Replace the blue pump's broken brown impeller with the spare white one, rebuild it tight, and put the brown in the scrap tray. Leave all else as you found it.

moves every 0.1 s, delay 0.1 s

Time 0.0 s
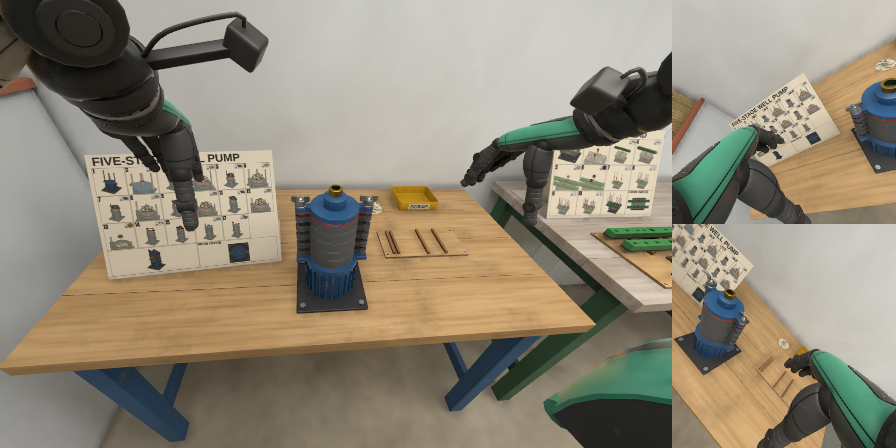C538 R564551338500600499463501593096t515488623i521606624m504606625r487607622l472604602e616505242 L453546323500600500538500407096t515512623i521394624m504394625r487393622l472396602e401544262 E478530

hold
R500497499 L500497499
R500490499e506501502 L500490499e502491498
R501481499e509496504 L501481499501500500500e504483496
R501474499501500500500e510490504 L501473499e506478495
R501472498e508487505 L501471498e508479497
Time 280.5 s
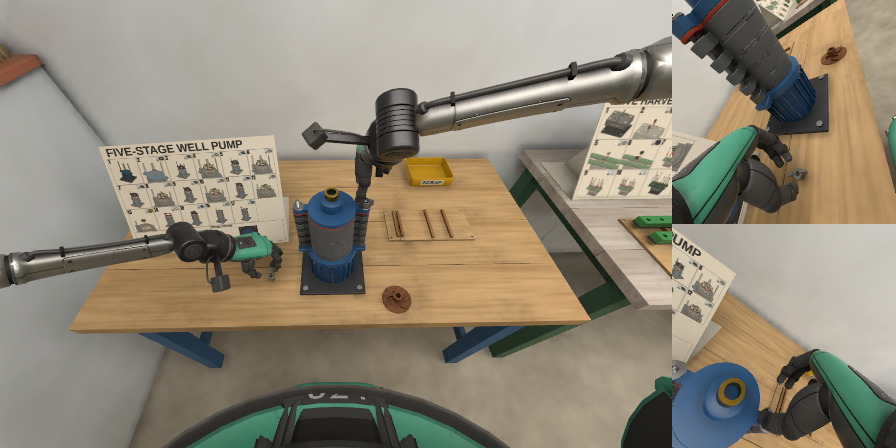C551 R512590347499600500498500600040t529518625i524573625m506572625r490540566l479539560e591512293 L453644331500600500419500442028t515475625i524432625m506432625r490460566l478461560e381552268 E500549

R504502492500491499500t483510498e506497495
R501502492500491499500t481506499
R497502494500491499500t480502499
R495502496500491499500t480497500
R494501499500491499500t479495500
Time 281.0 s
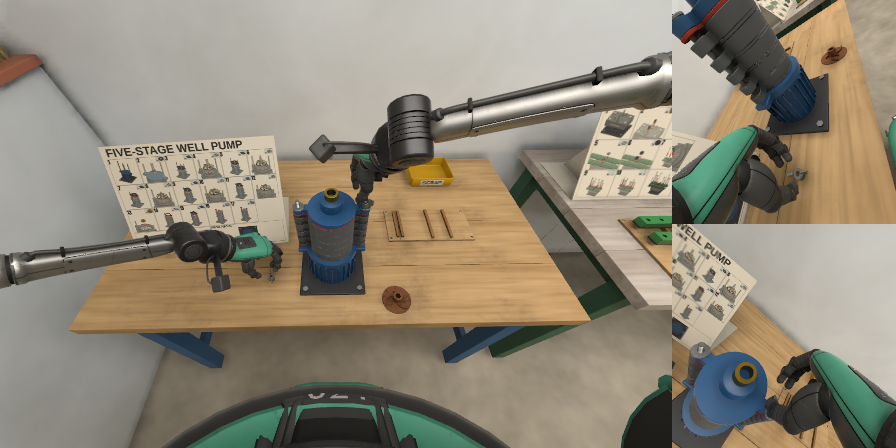C551 R510590343499600500482500598026t522532622i524573625m506572625r490540566l479539560e592512292 L453644331500600500419500442028t515475625i524432625m506432625r490460566l478461560e381552268 E500549

R494501502500492499500t480492500
R497501502500495500500t482491500
R502501501t485490499
R508502496t488490499
R513503492t488489500
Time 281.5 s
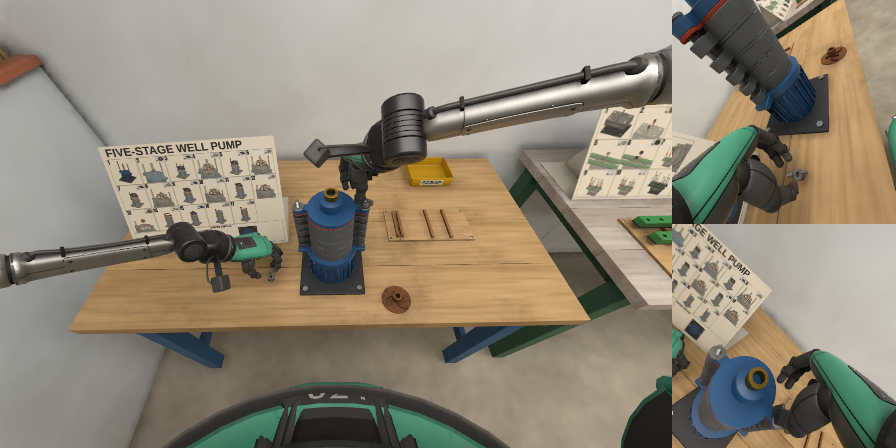C551 R506590343499600500474499596030t512528623i524573625m506572625r490540566l479539560e591512293 L453644331500600500419500442028t515475625i524432625m506432625r490460566l478461560e381552268 E500549

R516503488t489488500
R516503488t489487500
R509502493499499500500t502497501
Rt511503501
Rt512505501
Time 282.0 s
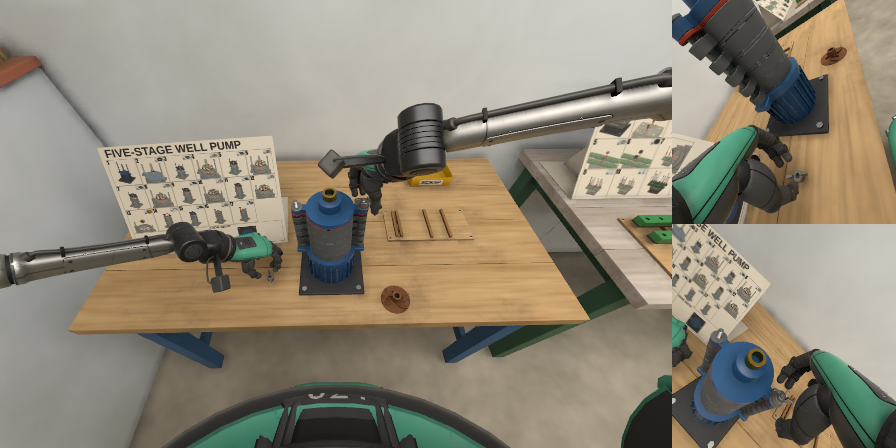C551 R511591339499600500473500596042t504516624i524573625m506572625r490540566l479539560e595513290 L452644331500600500419500442028t515475625i524432625m506432625r490460566l478461560e380552268 E500549

R498500499
R498499500
R494499505t501501500
R490500511
R488500512e484497509
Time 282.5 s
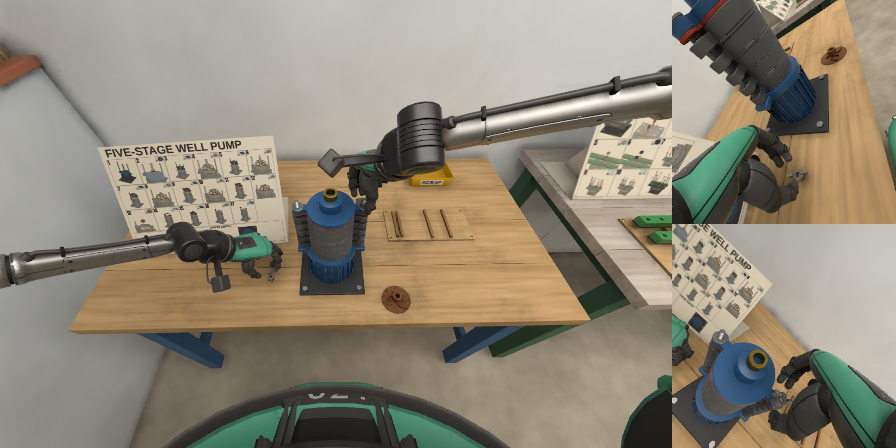C551 R509591340500600499473500596037t514521624i524573625m506572625r490540566l479539560e592513292 L452644331500600500419500442028t515475625i524432625m506432625r490460566l478461560e381552268 E500549

R489500510
R493499510
R497499511501500500500t501502500
R501499512t501504500
R504500512t501506500
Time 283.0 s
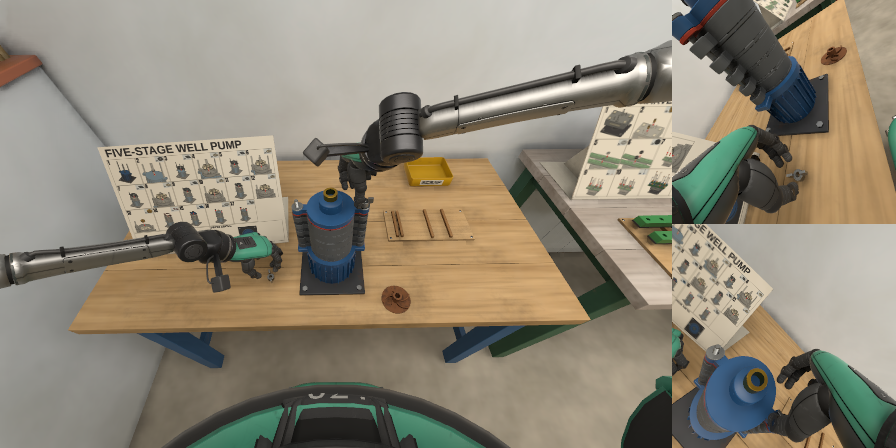C551 R506591345500600499473500596041t514517625i524573625m506572625r490540566l479539560e589512294 L453644331500600500419500442028t515475625i524432625m506432625r490460566l478461560e381552268 E500549

R508500510t500508499
R512500507t497508499
R514500503t495507499
R515500500t492506499
R514500496t490503499
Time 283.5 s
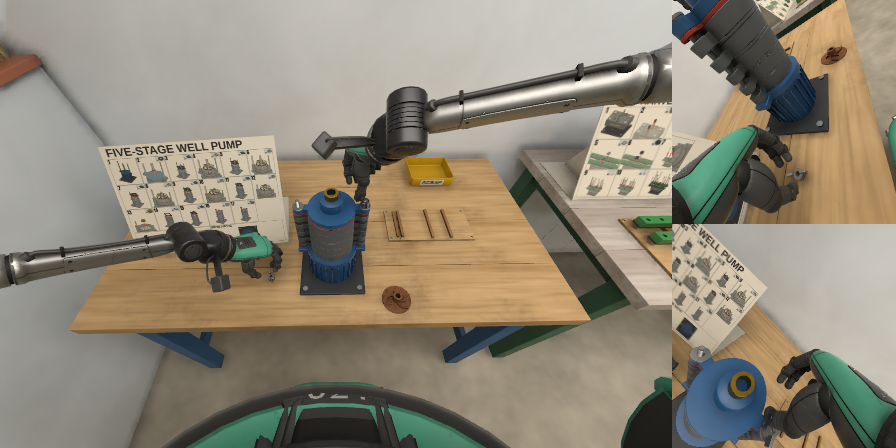C551 R509591349500600500473500596035t522523624i524573625m506572625r490540566l479539560e591513293 L453644331500600500419500442028t515475625i524432625m506432625r490460566l478461560e381552268 E500549

R511501492t490499500
R508502489t491495500
R504502486t493492501
R499502486t496489501
R495501487t499488502e496497501
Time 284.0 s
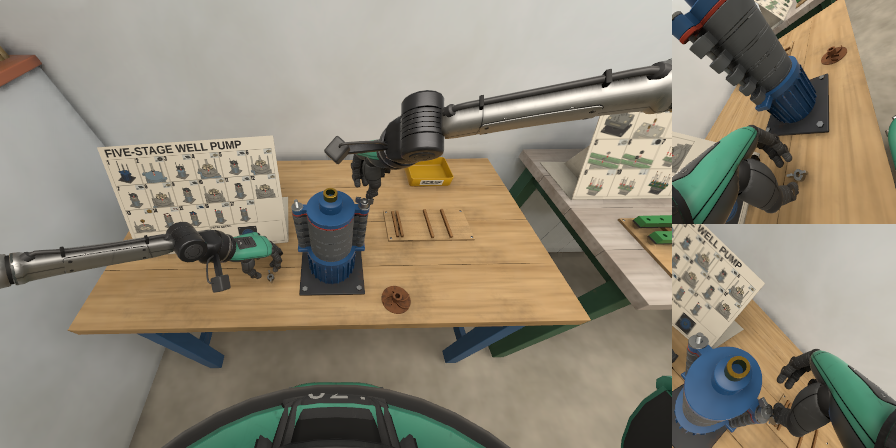C551 R513591345500600500473500596028t510530623i524573625m506572625r490540566l479539560e595513290 L453644331500600500419500442028t515475625i524432625m506432625r490460566l478461560e381552268 E500549

R491501490t502489502
R488500494t505492501
R487500499t506494501
R488500502t507497501
R492500501t508500501
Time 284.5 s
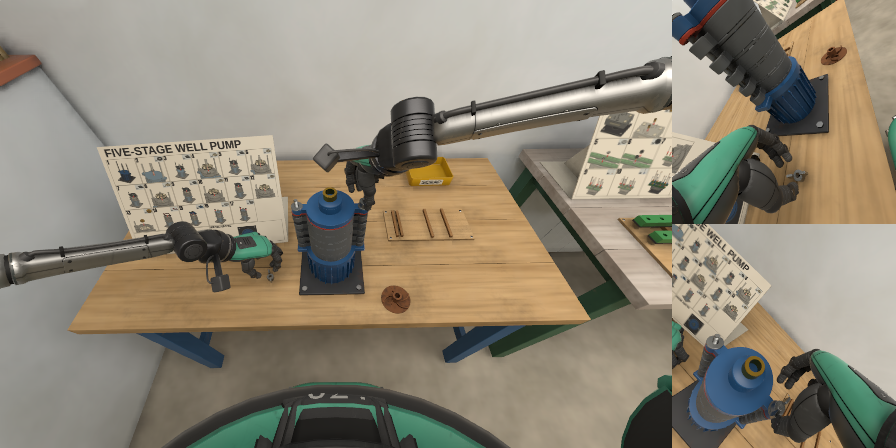C551 R509591342500600500473500596041t509517624i524573625m506572625r490540566l479539560e592512292 L453644331500600500419500442028t515475625i524432625m506432625r490460566l478461560e381552268 E500549

Rt508503500
R503500496t507506500
R508500493t505507499
R511499491t503507499
R510499491t499504499
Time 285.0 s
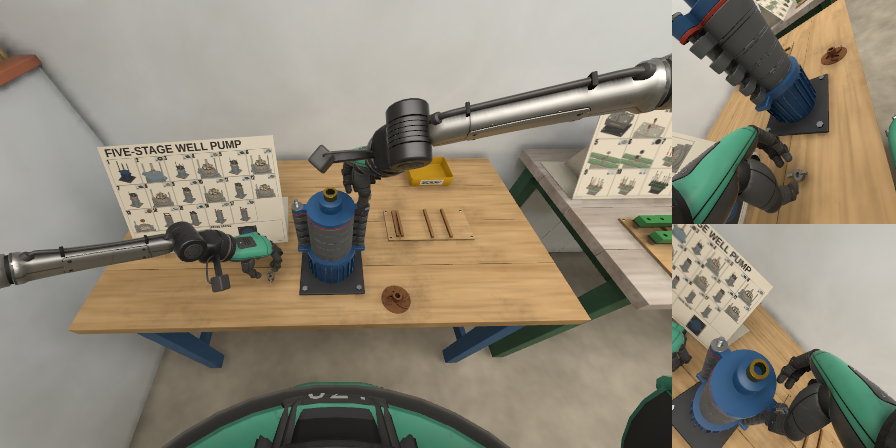C551 R509591341500600500473500596038t518519625i524573625m506572625r490540566l479539560e593512291 L453644331500600500419500442028t515475625i524432625m506432625r490460566l478461560e381552268 E500549

R507500494t497501500
R503500497
R500500499
hold
R500500500500499500500t499502500i500497500m500497500
